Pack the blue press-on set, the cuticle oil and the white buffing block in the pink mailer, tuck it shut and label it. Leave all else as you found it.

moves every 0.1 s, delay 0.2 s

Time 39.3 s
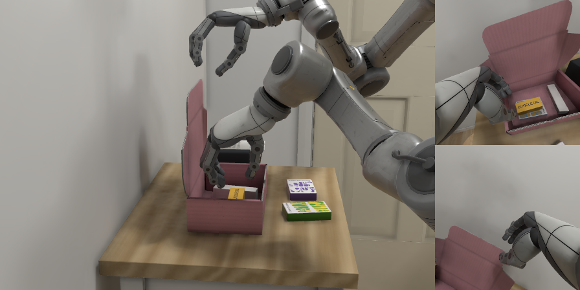C516 R496544542458588480409459507030t515528634i525573635m507574635r489574631e590558609 L508587503505594534600493503035t514475634i525423635m507423636r489423632e569561411

R491499469 L502499485509496498500
hold
hold
hold
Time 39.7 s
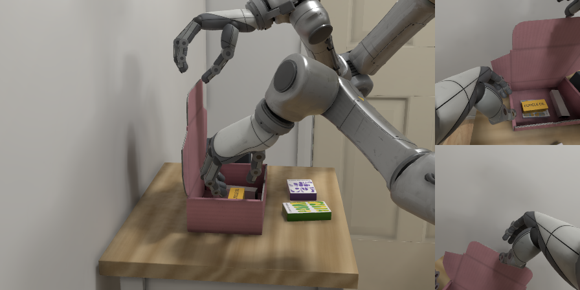C516 R490544525458589480409459507030t515528634i525573635m507574635r489574631e576561594 L508586496506587549599488509035t514475634i525423635m507423636r489423632e578565402

R501499500
hold
L500500499
R501499499
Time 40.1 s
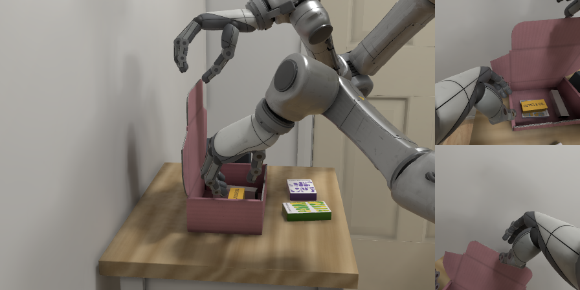C516 R490544526458588480409459507030t515528634i525573635m507574635r489574631e576561594 L508586496506587549599488509035t514475634i525423635m507423636r489423632e578565402

hold
hold
R501508500t500503500i500498500m500496500r500497500 Lm500501500r500503500
R501517500t501505500i500496500m500495500r500496500 L501501500t501492499i499505499m500503499
R501518500m500495500r500496500 L501510500t500499500i500502500m500502500r500502500
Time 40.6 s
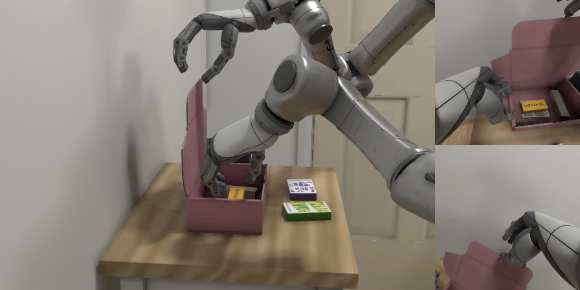C516 R490544526458588480409459507030t515528634i525573635m507574635r489574631e576561594 L508587496506587549599488509035t514475634i525423635m507423636r489423632e578565402

R501513500t501504500i500496500m500495500r500496500 L501519500t500495499i500503499m500502499
R501510500t501503500i500496500m500495500r500496500 L501518500t501487497i499507499m500505499
R501509500t501503500i500496500m500495500r500496500 L501510500t500498500i500501500m500501500
Rt501503500i500496500m500495500r500496500 L501506500t500493499i500504500m500502500
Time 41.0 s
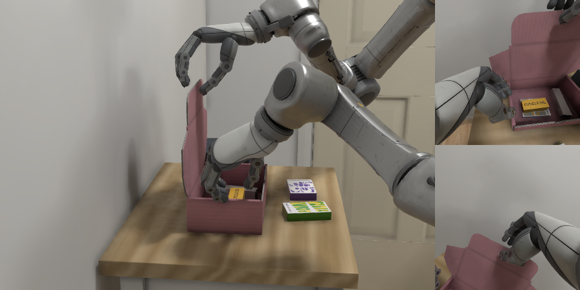C516 R490550526458588480409459507020t516533634i525569635m507568635r489569631e580564594 L508591496506587548599488509029t515472634i525426635m507426635r489426632e580566403

Rt501503500i500496500m500495500r500496500 L501505499t498508502i501496501m500498501
Rt501503500i500496500m500495500r500496500 L501503499
Rt501503500i500496500m500494499r500496500 Lt499508501i500495501
R501500499t501503500i500496500m500494499r500496500 Lt499508501
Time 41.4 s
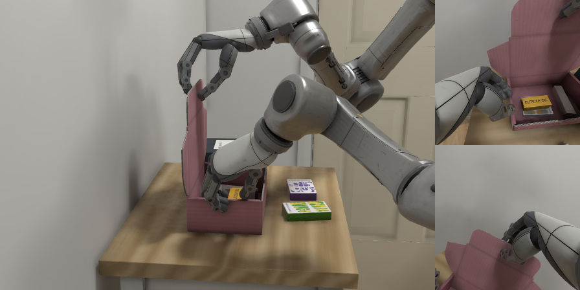C516 R490553526458588480409459507010t516536634i525564635m507562636r489564631e582565594 L508594496506587549599489509020t516465633i525430635m507428635r489426632e581567403

Rt501503500i500495500m500496500r500496500 Lt499508501i499494501
Rt501503500i500495500m500500501r500496500 Lt499507501
R501499500t499500500i499498500m500499500r500495500 Li500493501
Rt501511496i498495497m500496497r500494500 Lt499505501
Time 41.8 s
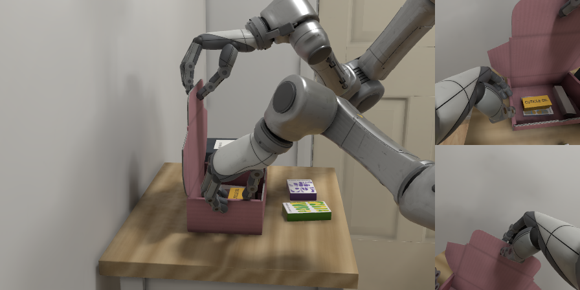C516 R490553526458588480409458507002t517539634i525559635m507556635r489559631e582565594 L508594496506587549599489509026t515470634i525429635m507427635r489426632e581567403

Rt502522491i497488494m499493496 Li500493502
Rt503530486i497484492m499491495
Rt503528487m499492496r500495498
Rt503527488r500494497 Li500493502
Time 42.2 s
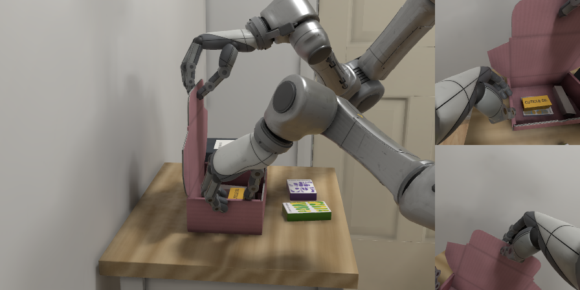C516 R490553526458589480409459507000t517542633i525558635m506555635r489554632e582565594 L508594496506587549599489509030t515473634i525428635m507427635r489426632e581567403

R500498501t502527488
Rt502527488 Lt500501500i500492501
Rt502527488 Lt500499500
Rt502527488 Lt501497500
Rt502527488 Lt501496500i500492501
R504499500501500505500t502527488
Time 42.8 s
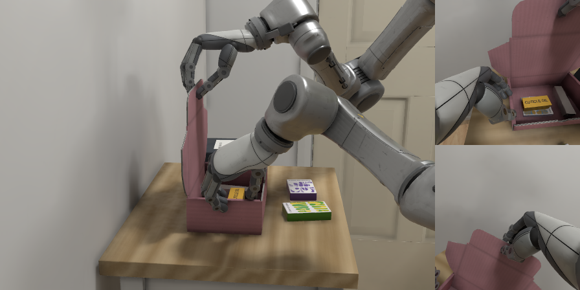C516 R490553526458589479409459506000t517542633i525557635m506555635r488554631e582565594 L508594496505587549599489509033t514476635i525427635m507427635r489426632e581567403

R508500499502500512500t502527488 Lt501496499
R512502499502500518500t502527488e532515501 Li500494501
R512503498502500520500t502527488e538516500
R511504498502500520500t502527488e540517496 Lt500500501
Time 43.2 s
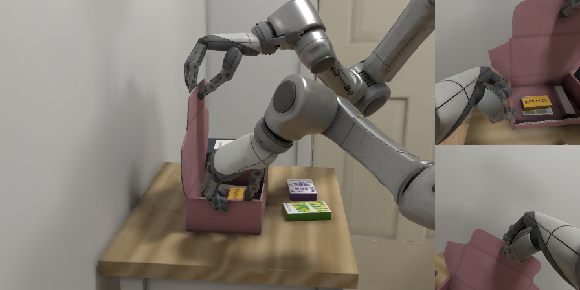C516 R492553526449584481414449506000t517542633i525558635m506555635r488553631e586567594 L508594496506587549599489509030t515472634i525425635m507427635r489426632e581567403

R510506499502500520500t502526488e540517491 Lt500501500i500495501
R507508499502500520500t501526488 Lt500501500
R503510499502500520500t501526488r501494497 Lt500502500
R499513500502500518500t501525489i496482492 Li500496501
